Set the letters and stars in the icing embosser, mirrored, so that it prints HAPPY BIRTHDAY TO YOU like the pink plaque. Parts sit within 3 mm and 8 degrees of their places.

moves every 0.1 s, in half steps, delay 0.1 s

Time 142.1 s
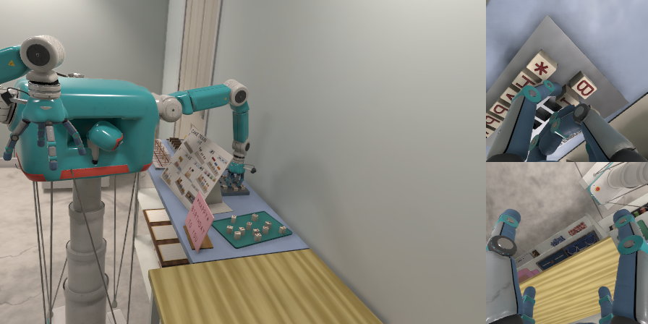C519 R401578445501600501581499558126t500427623i572500623m500572623r428500623e336556439 L514679671497600497540499409000t500476580i517500625m500505597r484500625e499561646

Lr493500499
Li505500502r492500499
Li507500501r498500500
Li508500500r502500500
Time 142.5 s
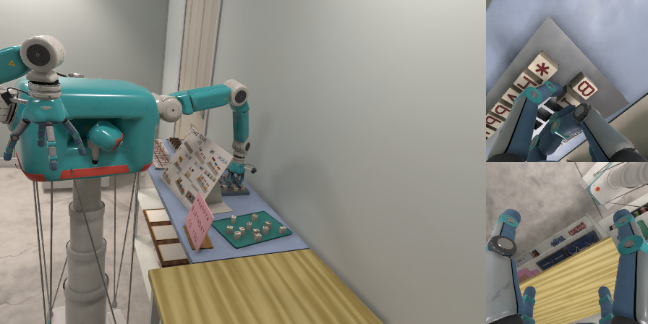C519 R402578445501600501581499558126t500427623i572500623m500572623r428500623e336556439 L514679671497600497540499409000t500476580i516500625m500505596r478500624e499561646

Li509500500r505500501
L500498502i510500501r508500501
L502484502r508500501
L506464503500502500500i509500503r503500500
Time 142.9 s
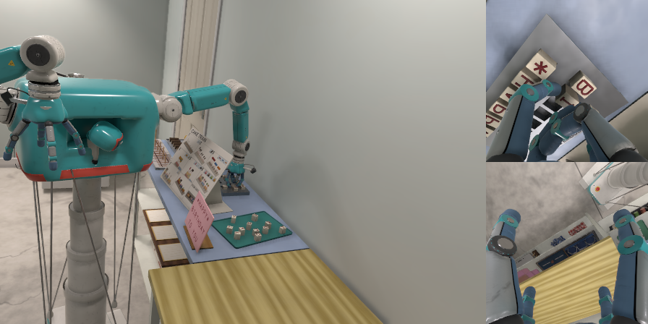C519 R401578445501600501581499558126t500427623i572500623m500572623r428500623e336556439 L514678671497600497540499409000t500476579i520500624m500505596r484500625e499561646

L513454489500510500500i501500502r499500499
L524452474500524500500i495500499r493500499
L549462446500550498500i493500498r495500499
L570474418500574498500i495500497r497500499
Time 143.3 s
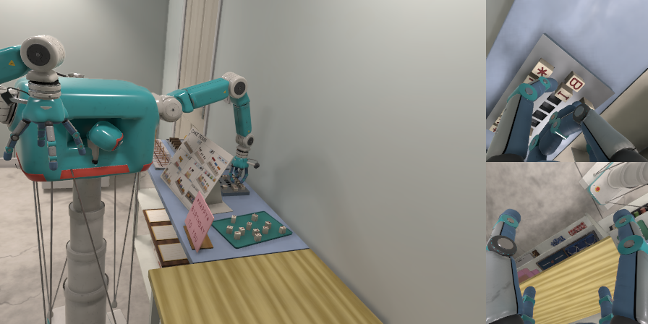C519 R401578445501600501581499558126t500427623i572500623m500572623r428500623e336556439 L518669667497600498527499404000t500476580i523500626m500505596r482500624e497553645

L568486398500590500500i498500498
L553494384500596500500
L536498375500598498500
L524498370500598498500
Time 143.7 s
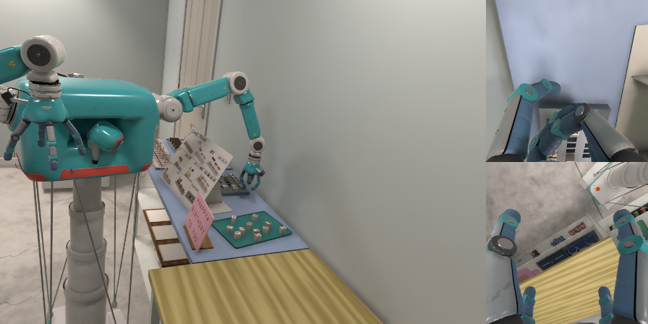C519 R402578445501600501581499558126t500427623i572500623m500572623r428500623e336556439 L532667643497600500460499408000t500476579i520500623m500505596r481500623e497551643

L512500365498598498500
L507500364498596498500
L501500361498596498500
L497500363498594498500
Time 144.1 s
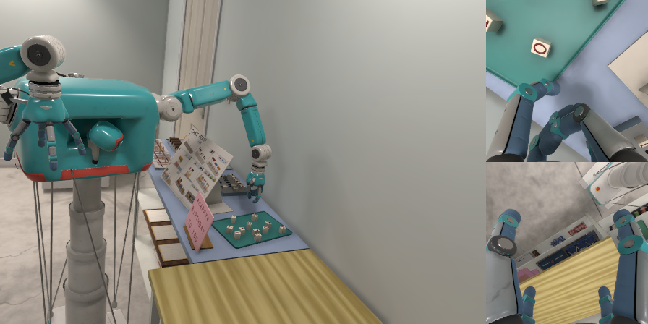C519 R402578445501600501581499558126t500427623i572500623m500572623r428500623e336556439 L534667613499600501409499459000t500476580i520500623m500505597r480500623e500555641

L494504371498588498500e531556473
L492508387498578498500e531556465
L493510421500554500500
L494514459500528500500
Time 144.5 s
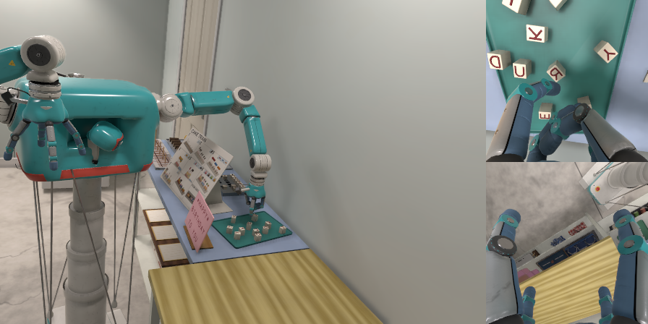C519 R402578445501600501581499558126t500427623i572500623m500572623r428500623e336556439 L533669586500600500402500521000t500476580i520500623m500505596r480500623e507567636

L497520484
L498522498498502500500
L500514504
L498504502500500500500
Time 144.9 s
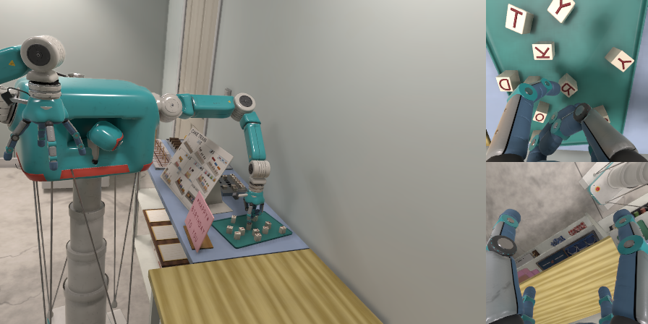C519 R402578445501600501581499558126t500427623i572500623m500572623r428500623e336556439 L533673583500600500404500529000t500476579i520500623m500505596r480500623e509573633

hold
hold
L500510502500498500500
L500522502500496500500
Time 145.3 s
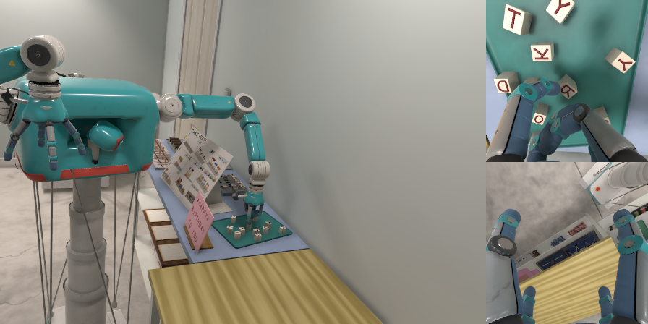C519 R402578445501600501581499558126t500427623i572500623m500572623r428500623e336556439 L533674583500600500404500529000t500476580i520500623m500505596r480500623e509573633

L500524502
L498522502
L498512502
hold
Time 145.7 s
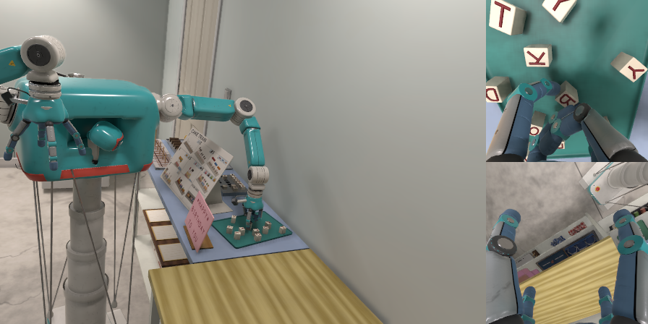C519 R402578445501600501581499558126t500427623i572500623m500572623r428500623e336556439 L533679583500600500404500527000t500476579i520500623m500505596r480500623e509577632

hold
hold
Li494500500r506500500
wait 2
Li495500499r505500499
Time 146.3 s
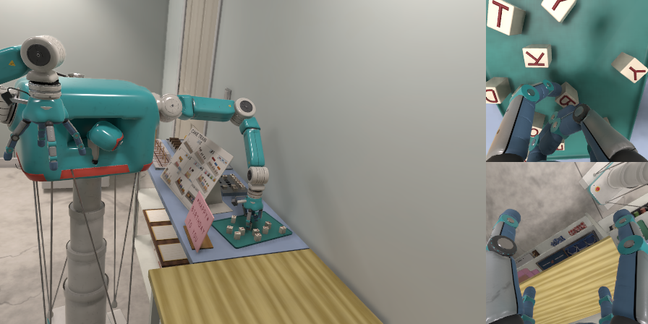C519 R402578445501600501581499558126t500427623i572500623m500572623r428500623e336556439 L533680583500600500404500527000t500476580i517500624m500505597r483500624e509578631

Li493500498r507500498
Li490500496r510500496
Li488500495r512500495
Li486500494r513500494
Li485500493r515500493
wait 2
L500478500
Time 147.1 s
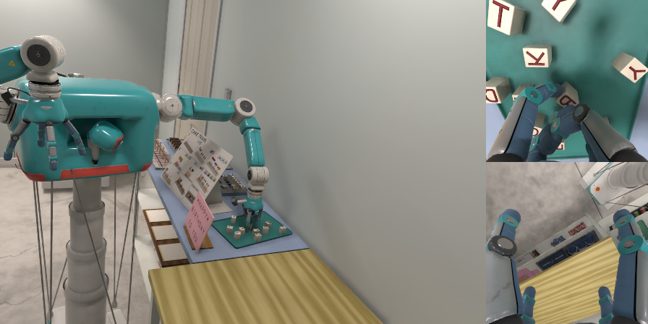C519 R402578445501600501581499558126t500427623i572500623m500572623r428500623e336556439 L533679583500600500404500527000t500476580i515500624m500505597r485500624e509577631

L500458500
L500450502
L499452510500496500500
L501462532500480500500
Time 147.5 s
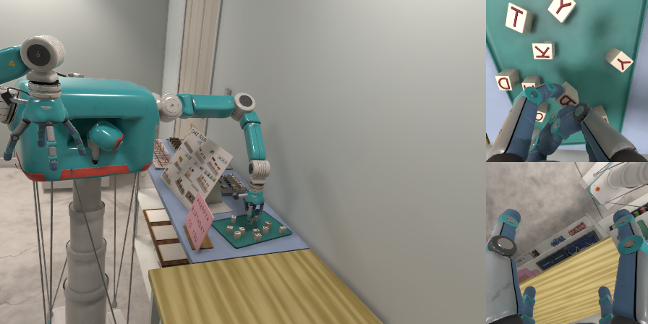C519 R402578445501600501581499558126t500427623i572500623m500572623r428500623e336556439 L533671583500600500404500527000t500476580i515500624m500505596r485500624e509573633

L504474563500462500500
L505486599500440500500
L505494625500422500500
L503498639500414500500
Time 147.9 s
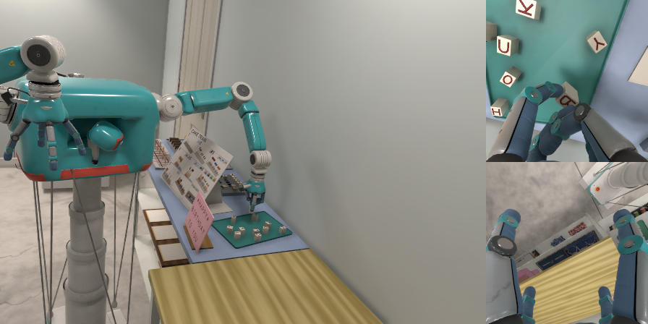C519 R402578445501600501581499558126t500427623i572500623m500572623r428500623e336556439 L534667600500600500400500491000t500476579i515500624m500505596r485500624e504562638

L501498641500412500500
L495496640500412500500
L489496640500410500500
L481498639500408500500
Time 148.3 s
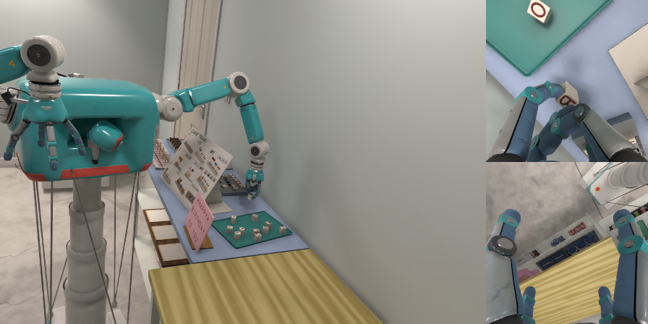C519 R402578445501600501581499558126t500427623i572500623m500572623r428500623e336556439 L533667630500600500428500431000t500476580i515500624m500505596r485500624e499552642

L471498636500406500500
L454500628500406498500
L439502619500406498500
L428504604500412500500
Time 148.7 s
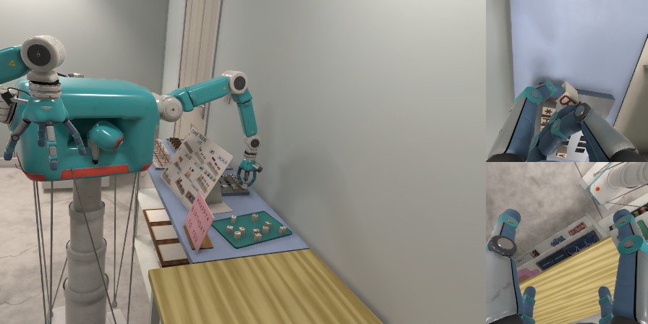C519 R402578445501600501581499558126t500427623i572500623m500572623r428500623e336556439 L525667660500600500491500400000t500476579i515500624m500505596r485500624e496550644

L428510586500426500500
L449514556500450500500
L471518529500472500500
L487524511
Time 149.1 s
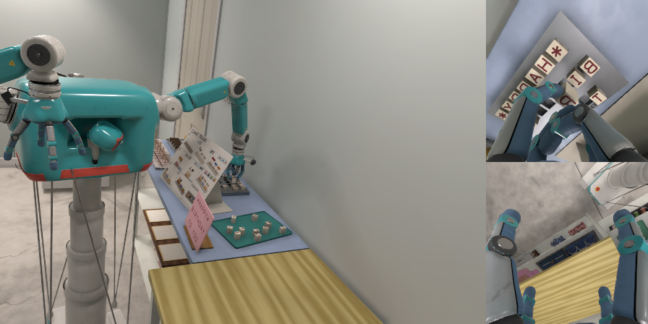C519 R402578445501600501581499558126t500427623i572500623m500572623r428500623e336556439 L513670676500600500538500407000t500476580i515500624m500505597r485500624e496552646

L496528502
L500516500
L500504500
hold
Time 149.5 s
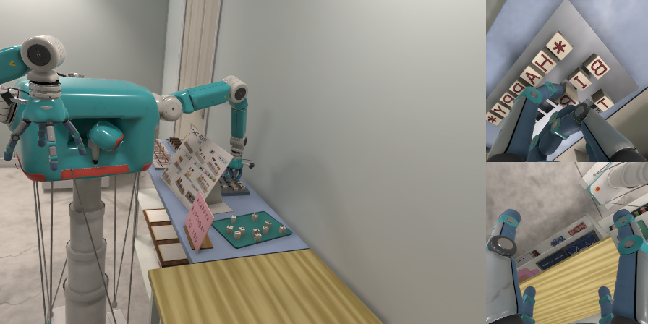C519 R402578445501600501581499558126t500427623i572500623m500572623r428500623e336556439 L512675676500600500540500408000t500476580i515500624m500505596r485500624e498557646

hold
L500498500500498500500
hold
L500500502
L500502502498500500500
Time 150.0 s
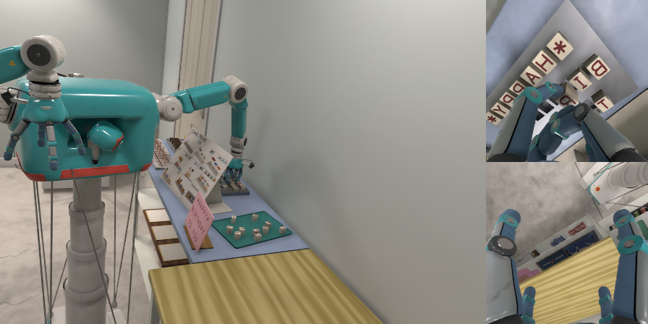C519 R402578445501600501581499558126t500427623i572500623m500572623r428500623e336556439 L512675676500600500541500409000t500476580i515500624m500505596r485500624e498557646

L498508502496498500500
L498512502
L500512500
L500514500
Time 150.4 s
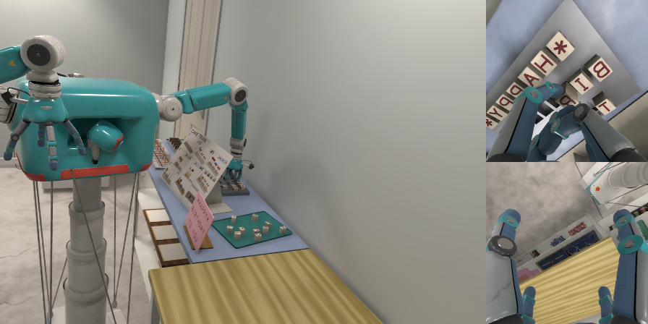C519 R402578445501600501581499558126t500427623i572500623m500572623r428500623e336556439 L512677677500600499542499409000t500476580i515500624m500505596r485500624e498560646

L500516500
L500514500
hold
L498500500i497500499r503500498
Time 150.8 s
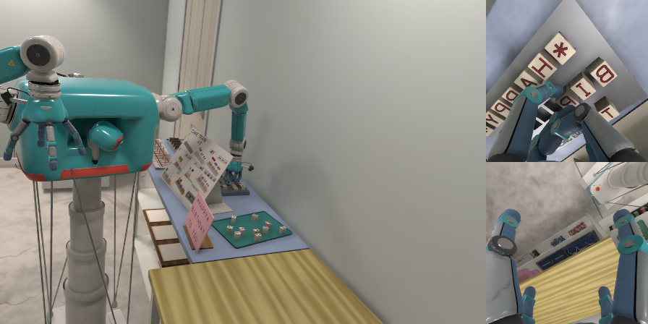C519 R402578445501600501581499558126t500427623i572500623m500572623r428500623e336556439 L512679677500600499542499409000t500476579i515500624m500505596r485500624e499562646

Li496500498r505500497
L500500500i494500497r507500496
Li492500495r509500495
Li490500495r511500495
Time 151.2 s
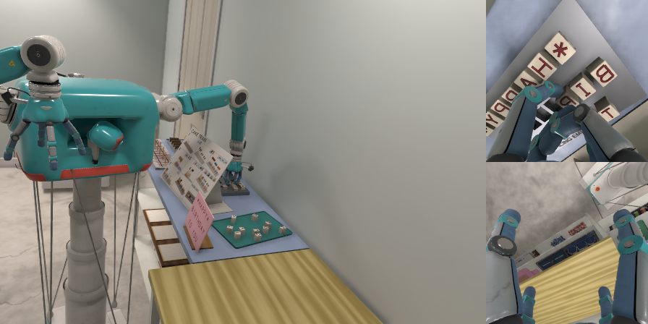C519 R402578445501600501581499558126t500427623i572500623m500572623r428500623e336556439 L512679677500600499542499409000t500476580i516500624m500505597r484500624e499562646

Li488500494r513500495
hold
Li504500500r496500500
Li507500500r492500499
Li508500500
Li509500500
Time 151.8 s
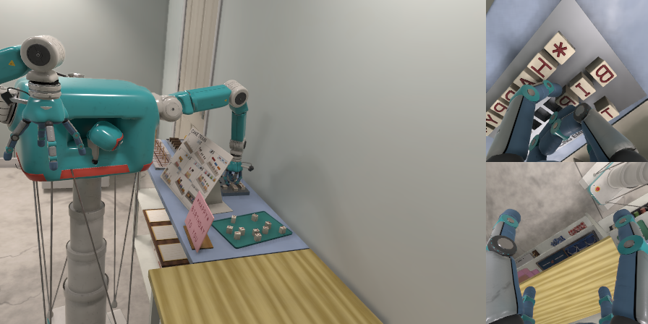C519 R402578445501600501581499558126t500427623i572500623m500572623r428500623e336556439 L512679676500600499542499409000t500476579i518500623m500505596r482500623e499562646

Li509500501r500500501
Li507500502r503500501
Li503500503
Li498500502
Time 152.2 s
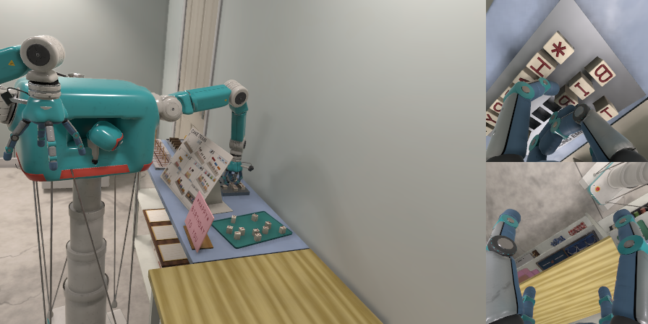C519 R401578445501600501581499558126t500427623i572500623m500572623r428500623e336556439 L512679676500600499542499409000t500476580i521500622m500505597r479500624e499562646

Li494500501
Li493500501
Li493500500
Li497500499
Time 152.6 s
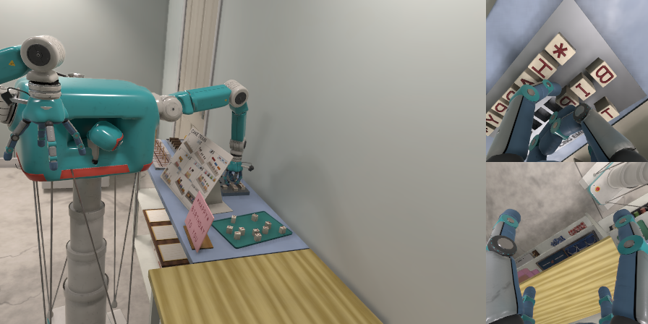C519 R402578445501600501581499558126t500427623i572500623m500572623r428500623e336556439 L512679676501600499542499409000t500476580i517500624m500505596r481500624e499562646

Li501500498
Li508500499
Li508500499
Li508500499
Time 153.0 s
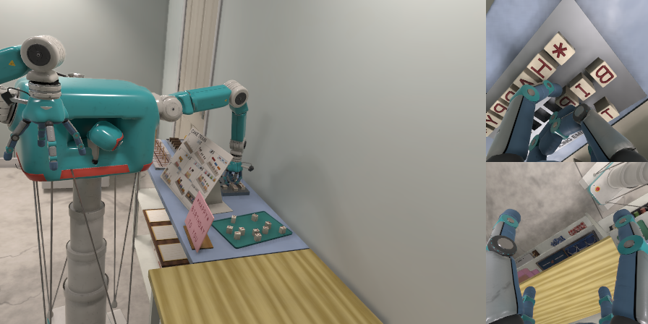C519 R402578445501600501581499558126t500427623i572500623m500572623r428500623e336556439 L512679676500600499542499409000t500476580i518500623m500505597r481500624e499562646

L500498502i508500500
Li505500501
Li503500503
Li496500502
Li492500501
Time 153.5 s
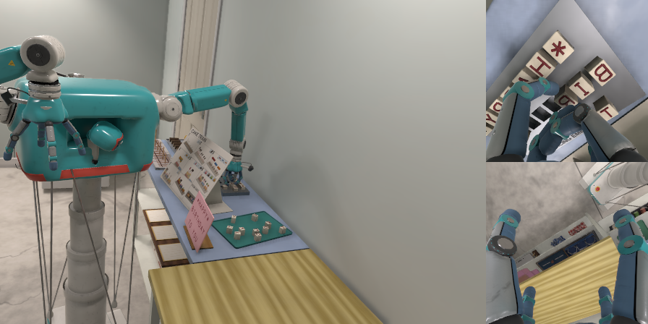C519 R401578445501600501581499558126t500427623i572500623m500572623r428500623e336556439 L512679676500600499542499409000t500476580i522500622m500505596r481500624e499562646

L500490500i492500501
L498472500i493500500
L505456492500504500500i498500499
L516452479500510500500i503500499
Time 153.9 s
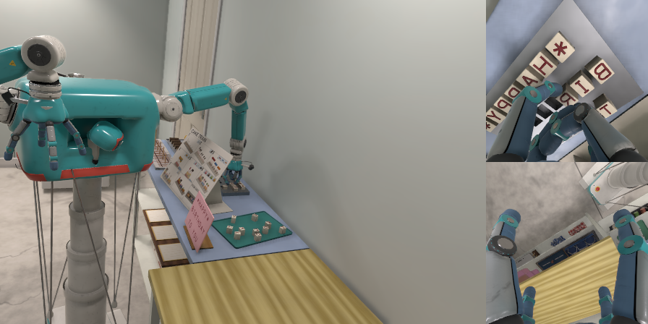C519 R402578445501600501581499558126t500427623i572500623m500572623r428500623e336556439 L512676677500600499542499409000t500476579i516500625m500505596r481500624e498559646

L538458457500518500500i505500499
L561470431500530500500r499500500
L577482411500542500500i503500500
L580492397500546500500i502500500
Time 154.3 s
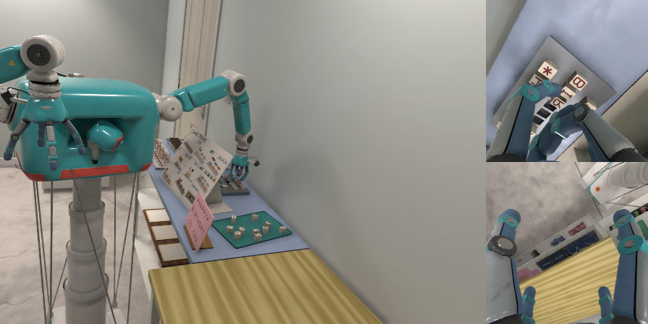C519 R402578445501600501581499558126t500427623i572500623m500572623r428500623e336556439 L520668667500600499528499404000t500476580i518500623m500505597r481500624e496550645

L578496391500548500500
L575498386500550500500
L571500384500550500500
L567498382500548500500
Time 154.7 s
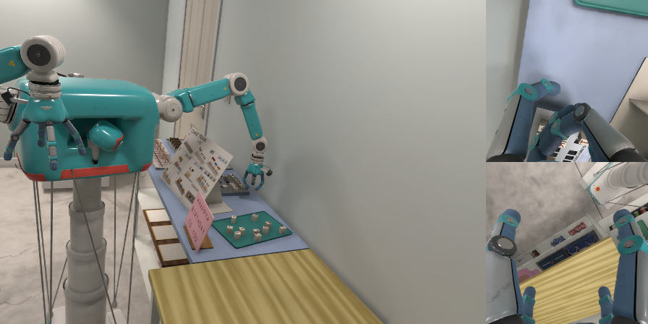C519 R402578445501600501581499558126t500427623i572500623m500572623r428500623e336556439 L537667643500600499492499400000t500476579i520500623m500505596r480500624e498553642

L565498381502548498500
L565498381500550498500
L563498381500550500500
L559500381500550500500
